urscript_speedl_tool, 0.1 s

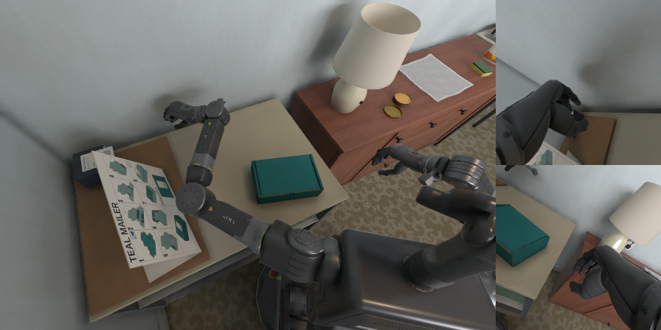R 477 663 379, -23 97 9, -39 -17 91, 23, tips 15 28 124, 21 65 125, 4 66 125, -12 66 121, -28 68 109. L -273 690 584, -62 79 -4, 73 55 -42, 20, tips 15 -22 124, 15 -70 125, 6 -44 74, -10 -40 66, -21 -39 59. Base. Camera 1629, 3 87 50, 100 -4 0

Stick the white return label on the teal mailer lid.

speedl(in_tool([0.000, 0.000, 0.000, 0.00, 0.00, 0.00]), a=5) # right
rq_move(196) # right
set_thumb([0.000, 0.000, 0.000]) # right
set_index([0.000, 0.000, 0.000]) # right
set_middle([0.000, 0.000, 0.000]) # right
set_ring([0.000, 0.000, 0.000]) # right
set_little([0.000, 0.000, 0.000]) # right
speedl(in_tool([-0.143, -0.122, 0.123, 0.13, -0.25, -0.32]), a=5) # left
rq_move(197) # left
set_thumb([-0.001, -0.003, -0.010]) # left
set_index([0.000, 0.000, 0.000]) # left
set_middle([0.000, 0.000, 0.000]) # left
set_ring([0.000, 0.000, 0.000]) # left
set_little([0.000, 0.000, 0.000]) # left
set_base([0.000, 0.000, 0.00])
